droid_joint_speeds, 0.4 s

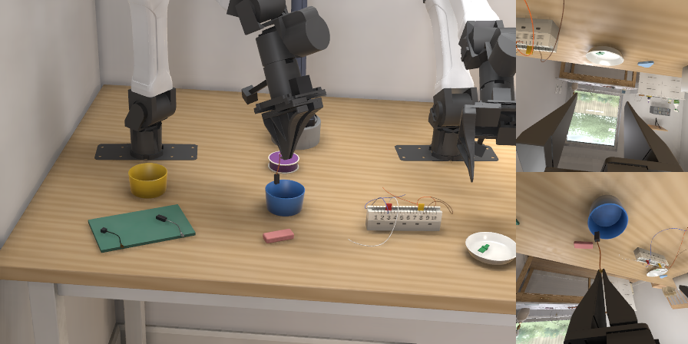R joints 49 0 107 44 100 11, 305 -46 124, 44 26 -86, -57 82 -5, 4. L joints -6 -38 153 5 77 -11, 356 299 108, 86 -14 -48, 19 98 5, 75. Camera 1589 -167 775, -88 5 -47, 4 100 3

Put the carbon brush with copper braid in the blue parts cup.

[0.01, 0.02, 0.12, -0.15, 0.01, 0.06, 1.00, 0.00, 0.00, 0.00, 0.00, 0.00, 0.00, 0.00]
